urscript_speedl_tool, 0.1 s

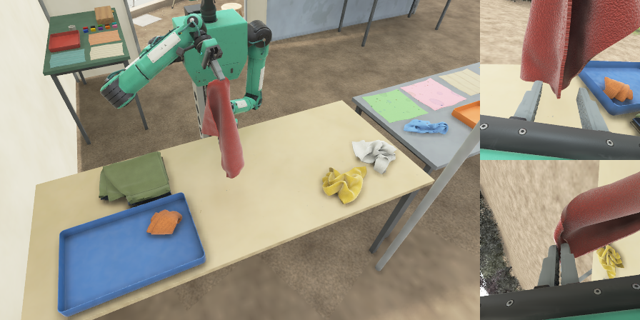R -79 533 928, 43 58 -70, -30 82 49, 4. L -80 895 995, 4 15 -99, -100 0 -4, 47. Base. Camera 1870, -1 72 70, 100 2 0

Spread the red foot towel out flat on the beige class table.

speedl(in_tool([0.000, 0.000, 0.000, 0.00, 0.00, 0.00]), a=5) # right
rq_move(255) # right
speedl(in_tool([0.000, 0.010, 0.054, 0.00, 0.00, 0.00]), a=5) # left
rq_move(145) # left
set_base([0.000, 0.000, 0.00])
